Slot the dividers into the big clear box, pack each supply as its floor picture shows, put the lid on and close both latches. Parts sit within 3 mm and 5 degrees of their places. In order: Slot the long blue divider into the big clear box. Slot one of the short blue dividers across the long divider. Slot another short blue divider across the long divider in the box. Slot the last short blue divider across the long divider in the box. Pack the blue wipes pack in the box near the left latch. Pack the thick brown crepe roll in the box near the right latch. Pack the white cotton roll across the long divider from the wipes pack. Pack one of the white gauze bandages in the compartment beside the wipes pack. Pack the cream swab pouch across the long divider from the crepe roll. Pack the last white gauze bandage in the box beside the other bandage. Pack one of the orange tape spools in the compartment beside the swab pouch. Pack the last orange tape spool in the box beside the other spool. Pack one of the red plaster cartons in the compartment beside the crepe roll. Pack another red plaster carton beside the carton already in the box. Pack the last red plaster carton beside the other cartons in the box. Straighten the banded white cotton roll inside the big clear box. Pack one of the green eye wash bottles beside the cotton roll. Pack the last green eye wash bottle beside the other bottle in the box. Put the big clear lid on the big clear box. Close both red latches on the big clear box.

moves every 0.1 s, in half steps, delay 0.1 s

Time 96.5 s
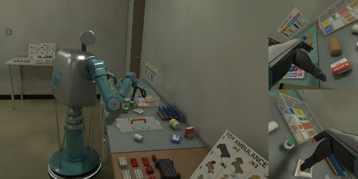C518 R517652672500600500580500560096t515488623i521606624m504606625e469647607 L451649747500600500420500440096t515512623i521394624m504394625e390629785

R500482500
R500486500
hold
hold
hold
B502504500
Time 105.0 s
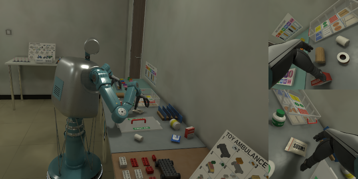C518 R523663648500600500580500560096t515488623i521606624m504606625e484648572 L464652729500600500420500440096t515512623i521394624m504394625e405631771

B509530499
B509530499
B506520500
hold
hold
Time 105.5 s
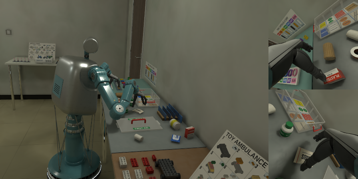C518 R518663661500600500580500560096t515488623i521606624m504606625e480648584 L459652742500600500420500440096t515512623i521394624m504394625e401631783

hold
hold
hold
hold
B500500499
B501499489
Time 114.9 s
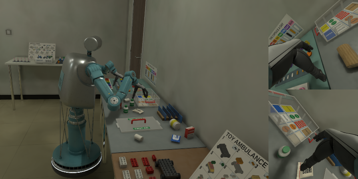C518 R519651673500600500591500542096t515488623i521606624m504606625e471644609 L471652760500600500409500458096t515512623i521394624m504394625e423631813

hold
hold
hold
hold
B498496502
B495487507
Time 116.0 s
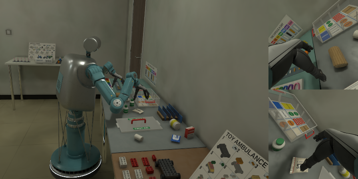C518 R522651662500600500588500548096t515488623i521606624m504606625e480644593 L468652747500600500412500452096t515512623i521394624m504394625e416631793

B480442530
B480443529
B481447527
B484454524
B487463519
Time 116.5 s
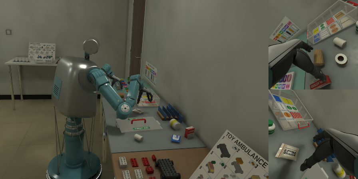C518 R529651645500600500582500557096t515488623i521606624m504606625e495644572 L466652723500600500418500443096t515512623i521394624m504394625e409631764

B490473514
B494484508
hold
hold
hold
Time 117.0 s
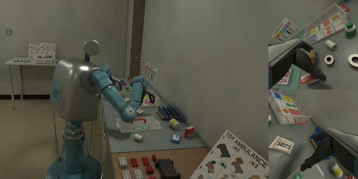C518 R532651640500600500580500560096t515488623i521606624m504606625e499644567 L466652716500600500420500440096t515512623i521394624m504394625e408631757

hold
hold
hold
B500500500
B502503492
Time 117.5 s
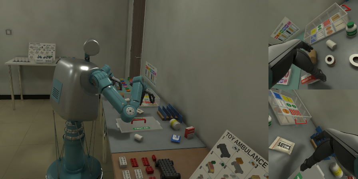C518 R532651640500600500580500560096t515488623i521606624m504606625e499644567 L466652716500600500420500440096t515512623i521394624m504394625e408631757

B506509476
B511515458
B514519447
B515519446
B513517453
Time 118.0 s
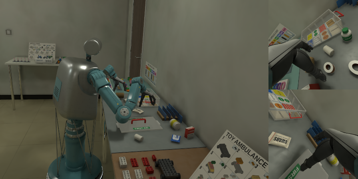C518 R532651628500600500588500547096t515488623i521606624m504606625e488644561 L478652713500600500412500453096t515512623i521394624m504394625e427631763

B508512468
B503505486
hold
hold
hold
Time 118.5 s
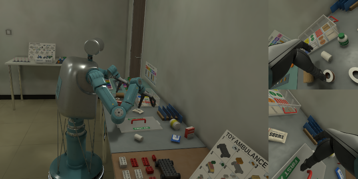C518 R531651624500600500591500542096t515488623i521606624m504606625e483644560 L483652711500600500409500458096t515512623i521394624m504394625e434631764

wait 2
B500499500
B498491500
B495478501
B493469502
B493471502
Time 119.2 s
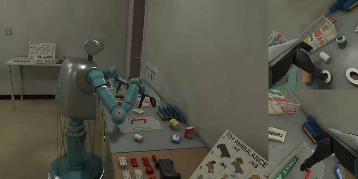C518 R532651618500600500591500542096t515488623i521606624m504606625e485644552 L484652706500600500409500458096t515512623i521394624m504394625e436631756

B496483501
hold
hold
hold
hold
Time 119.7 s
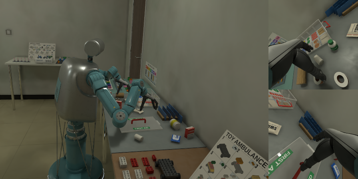C518 R534651612500600500591500542096t515488623i521606624m504606625e486644548 L485652700500600500409500458096t515512623i521394624m504394625e436631752

hold
hold
B499499502
B497495514
B493488532
B490482547
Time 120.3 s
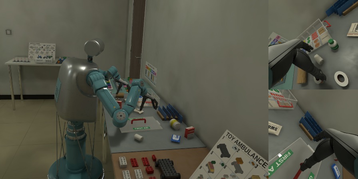C518 R534651615500600500589500545096t515488623i521606624m504606625e490644549 L483652701500600500411500455096t515512623i521394624m504394625e430631751

B489479553
B489480550
B492485539
B496493520
hold
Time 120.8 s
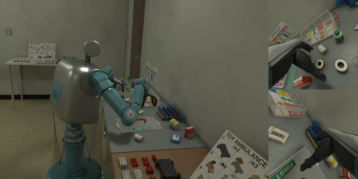C518 R535651627500600500580500560096t515488623i521606624m504606625e502644555 L470652703500600500420500440096t515512623i521394624m504394625e411631745

hold
hold
hold
hold
B499498500
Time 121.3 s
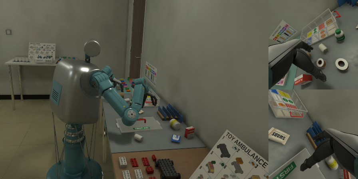C518 R535651628500600500580500560096t515488623i521606624m504606625e501644555 L470652704500600500420500440096t515512623i521394624m504394625e412631746

B495489501
B490477502
B487469503
B489472502
B494485501
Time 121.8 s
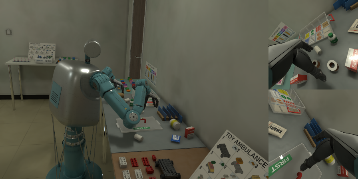C518 R538651616500600500580500560096t515488623i521606624m504606625e505644544 L472652692500600500420500440096t515512623i521394624m504394625e414631734

hold
hold
hold
hold
hold
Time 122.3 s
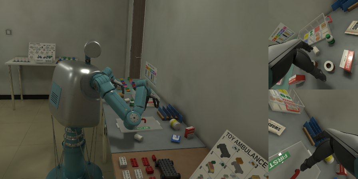C518 R538651616500600500580500560096t515488623i521606624m504606625e505644543 L472652691500600500420500440096t515512623i521394624m504394625e414631733

hold
B500502500
B501512500
B503527500
B505541500
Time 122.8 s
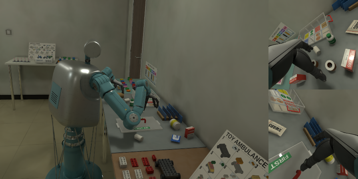C518 R536651620500600500580500560096t515488623i521606624m504606625e502644548 L470652696500600500420500440096t515512623i521394624m504394625e411631738

B506550501
B506554501
B506553500
B506547500
B505536501
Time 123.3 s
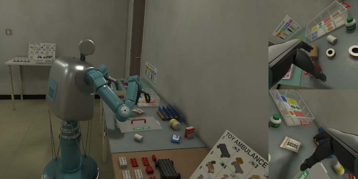C518 R520650648500600500580500560096t515488623i521606624m504606625e488644573 L454652723500600500420500440096t515512623i521394624m504394625e397631762

B503522500
hold
hold
hold
hold
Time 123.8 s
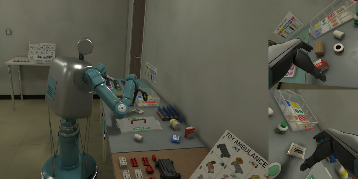C518 R519651650500600500580500560096t515488623i521606624m504606625e485644577 L453652725500600500420500440096t515512623i521394624m504394625e394631767

hold
hold
hold
B503504500
B511513500
B521525500
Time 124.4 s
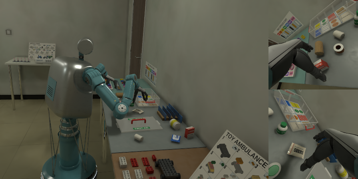C518 R519651652500600500580500560096t515488623i521606624m504606625e486644580 L453652728500600500420500440096t515512623i521394624m504394625e394631770

B530535500
B535541500
B535542500
B532539500
B527533500
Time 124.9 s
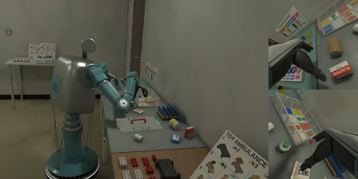C518 R520651678500600500580500560096t515488623i521606624m504606625e487644608 L454652754500600500420500440096t515512623i521394624m504394625e396631797

B519523500
B509511500
hold
hold
hold
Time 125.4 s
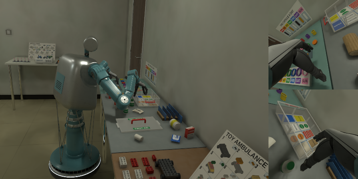C518 R521651689500600500580500560096t515488623i521606624m504606625e487644616 L455652764500600500420500440096t515512623i521394624m504394625e396631806

hold
hold
hold
B501502500
B505511501
B510524501
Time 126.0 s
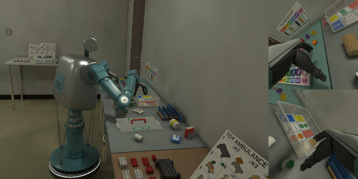C518 R521651689500600500580500560096t515488623i521606624m504606625e487644618 L454652765500600500420500440096t515512623i521394624m504394625e396631807

B513532501
B512528502
B507515501
hold
hold
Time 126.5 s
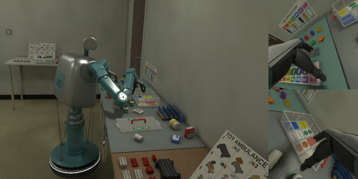C518 R517651703500600500580500561096t515488623i521606624m504606625e484644630 L451652778500600500420500439096t515512623i521394624m504394625e392631819

hold
hold
hold
hold
B497499500
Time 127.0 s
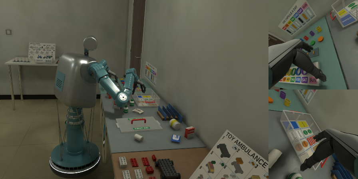C518 R517651702500600500580500561096t515488623i521606624m504606625e484644629 L451652777500600500420500439096t515512623i521394624m504394625e392631819

B488494499
B475487498
B466483497
B466483497
B477488498
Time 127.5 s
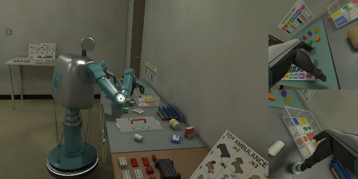C518 R511650688500600500580500560096t515488623i521606624m504606625e477644615 L445652763500600500420500440096t515512623i521394624m504394625e387631805

hold
hold
hold
hold
hold
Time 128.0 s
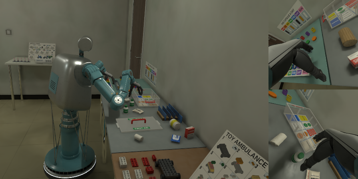C518 R510651686500600500580500560096t515488623i521606624m504606625e476644613 L444652762500600500420500440096t515512623i521394624m504394625e386631803

hold
hold
B505504494
B515512481
B527521466
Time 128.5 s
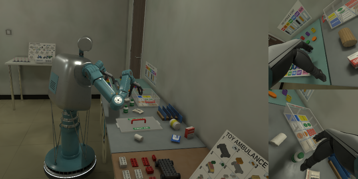C518 R510650685500600500581500559096t515488623i521606624m504606625e476644614 L446652762500600500419500441096t515512623i521394624m504394625e390631806

B537527455
B541529450
B538528453
B529522464
B516513479
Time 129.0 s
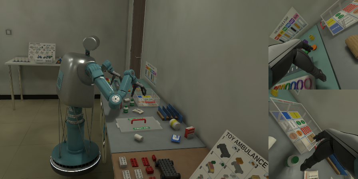C518 R518651686500600500590500543096t515488623i521606624m504606625e471644620 L468653772500600500410500457096t515512623i521394624m504394625e419631824

hold
hold
hold
hold
hold
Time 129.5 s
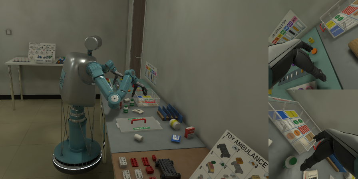C518 R518651685500600500591500542096t515488623i521606624m504606625e471644620 L469652772500600500409500458096t515512623i521394624m504394625e421631825

hold
B500500501
B499501509
B496503526
B493504543
B491505553
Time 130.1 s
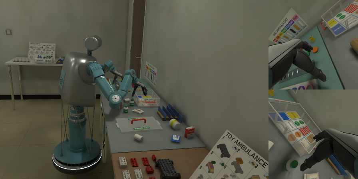C518 R518651695500600500587500549096t515488623i521606624m504606625e475644627 L463652779500600500413500451096t515512623i521394624m504394625e410631828

B491505553
B493504546
B496503531
hold
hold
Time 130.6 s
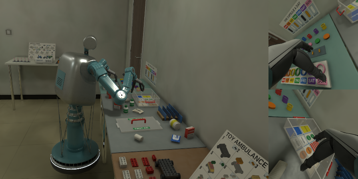C518 R514651715500600500579500561096t515488623i521606624m504606625e482644642 L448652790500600500421500439096t515512623i521394624m504394625e389631831

B500500500
B498497501
B494490501
B487480500
B481470500
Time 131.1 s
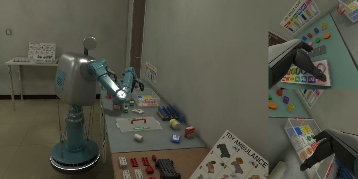C518 R515651712500600500579500561096t515488623i521606624m504606625e482644637 L448653787500600499421500439096t515512623i521394624m504394625e390631826

B476462499
B472455499
B469450499
B467447500
B466446500
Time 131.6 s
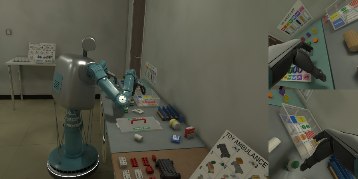C518 R517651684500600500580500561096t515488623i521606624m504606625e485644607 L451652759500600500420500440096t515512623i521394624m504394625e393631796

B467446499
B468449499
B471454499
B475460499
B480468500
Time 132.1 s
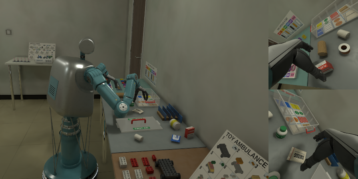C518 R520651650500600500580500560096t515488623i521606624m504606625e487644575 L454652725500600500420500440096t515512623i521394624m504394625e396631765

B486477500
B492486500
hold
hold
hold
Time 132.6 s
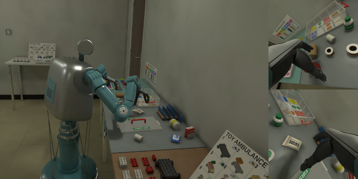C518 R521651640500600500580500560096t515488623i521606624m504606625e488644567 L455652715500600500420500440096t515512623i521394624m504394625e397631757

hold
hold
hold
hold
B501499498
B504492486
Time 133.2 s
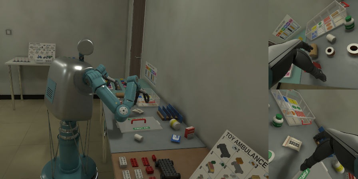C518 R522651640500600500580500560096t515488623i521606624m504606625e488644567 L456652715500600500420500440096t515512623i521394624m504394625e397631757

B509481468
B513471453
B515467445
B515468448
B512475459
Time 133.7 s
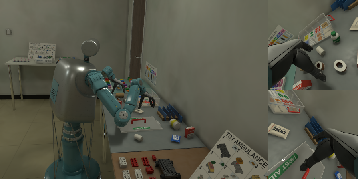C518 R533651612500600500588500548096t515488623i521606624m504606625e489644542 L479652696500600500412500453096t515512623i521394624m504394625e432631744

B506486477
hold
hold
hold
hold
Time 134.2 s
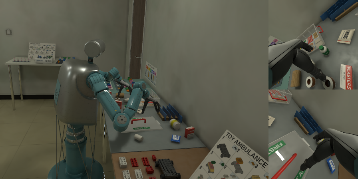C518 R536650600500600500591500542096t515488623i521606624m504606625e489644536 L488652688500600500409500458096t515512623i521394624m504394625e439631740

hold
hold
B500499501
B496492511
B491479528
